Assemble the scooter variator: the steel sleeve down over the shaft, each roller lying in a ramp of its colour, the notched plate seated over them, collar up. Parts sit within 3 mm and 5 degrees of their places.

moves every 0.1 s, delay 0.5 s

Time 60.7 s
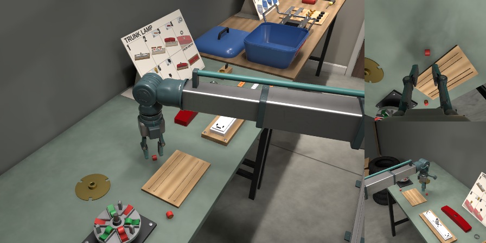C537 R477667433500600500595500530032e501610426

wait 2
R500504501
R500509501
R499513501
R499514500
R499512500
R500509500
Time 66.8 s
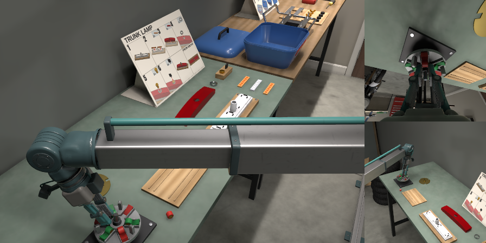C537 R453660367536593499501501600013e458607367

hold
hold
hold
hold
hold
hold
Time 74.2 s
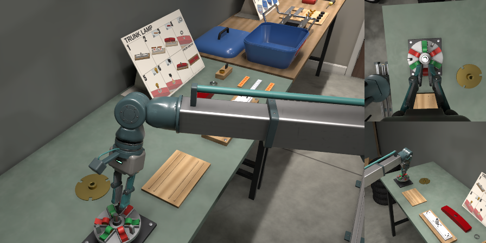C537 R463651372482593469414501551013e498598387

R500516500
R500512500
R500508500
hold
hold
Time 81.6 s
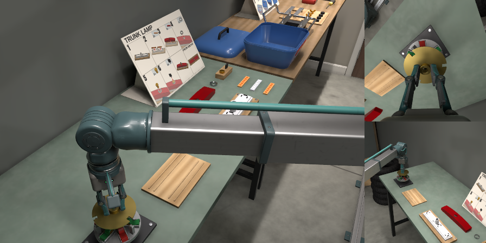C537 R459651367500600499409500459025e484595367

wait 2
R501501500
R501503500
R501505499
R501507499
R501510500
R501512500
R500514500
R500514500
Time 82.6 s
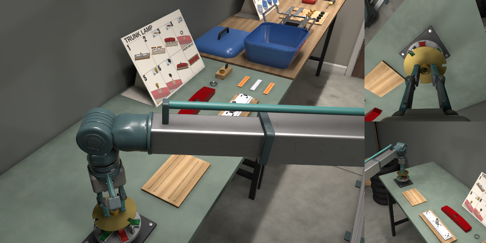C537 R460652367500600499409500459025e485596367

R500511500
R500508500
hold
hold
hold
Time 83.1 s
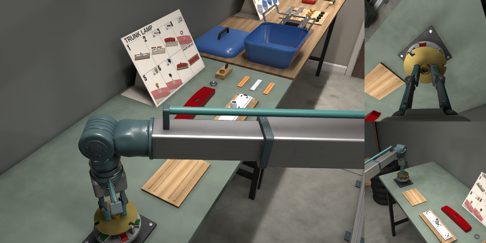C537 R460656367500600499409500459025e485600367

R500501500500500500515
hold
hold
hold
R500500500
hold
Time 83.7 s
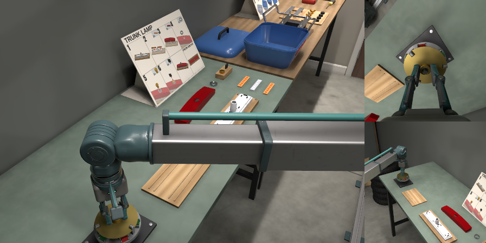C537 R460658367500600499409500459025e485602367

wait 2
R500493500
R500484500
R502468500
R506454500
R518444500
R530442500
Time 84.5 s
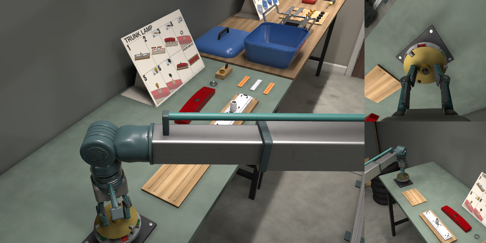C537 R460659367500600499409500459040e485602367

R534452500
R530465500
R519480500
hold
hold
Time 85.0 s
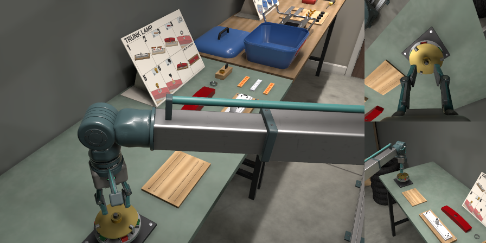C537 R463643367500600499409500459040e489586367

hold
hold
hold
hold
hold
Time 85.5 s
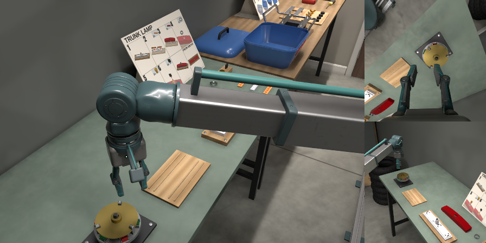C537 R472631367500600499409500459040e497578367

hold
hold
hold
hold
hold
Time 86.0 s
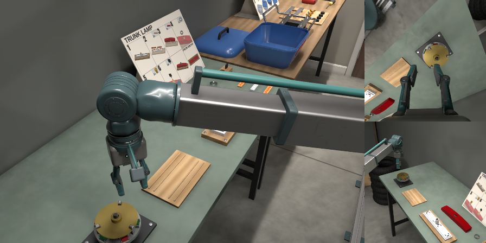C537 R472631367500600499409500459040e497578367

hold
hold
hold
hold
hold
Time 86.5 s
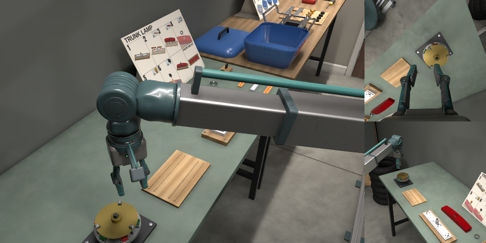C537 R472631367500600499409500459040e497578367

done
